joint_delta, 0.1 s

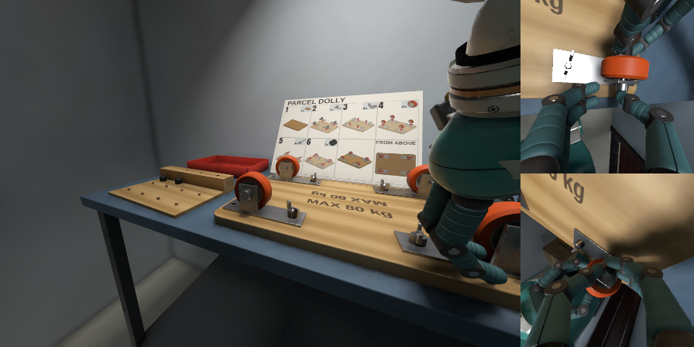R joints 70 70 -38 98 117 -102 121, 411 -231 58, -47 39 -79, 12 -86 -50, 11, tips 0 -14 144, 12 6 144, -12 22 147. L joints 148 19 -110 114 -111 31 41, 347 -191 51, 21 -45 -87, -26 -88 39, 22, tips 0 20 145, 12 -19 146, -12 -19 147. Torso joints 402. Base. Camera 191 12 158, 96 12 -25, 13 -99 0

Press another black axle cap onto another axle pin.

R500500500502501500501516t500489501i500512501m500498499 L500501500500499501501499t500500500i500501500m500500500 B500500500
